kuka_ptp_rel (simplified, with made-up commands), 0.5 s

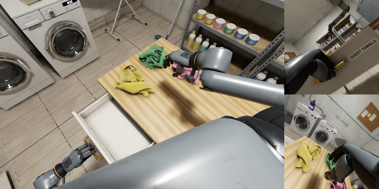R joints -37 77 2 140 26 -33 44, 441 -301 1004, 21 6 -98, 94 25 22, 40, tips 17 19 124, 26 75 125, 6 75 125, -15 75 121. L joints 5 52 -79 68 15 65 9, 295 182 718, 26 -70 -67, -25 62 -74, 1, tips 16 -39 123, 24 -56 124, 6 -56 124, -14 -58 121. Torso joints 746. Base. Head -22 60. Camera 114 -26 1483, 46 -19 -87, -37 -93 0

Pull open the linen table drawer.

R: GRIP(39.8)
L: PTP_REL {A1 -0.38, A2 0.90, A3 -0.07, A4 -0.60, A5 -0.13, A6 1.39, A7 0.26}
L: GRIP(0.5)
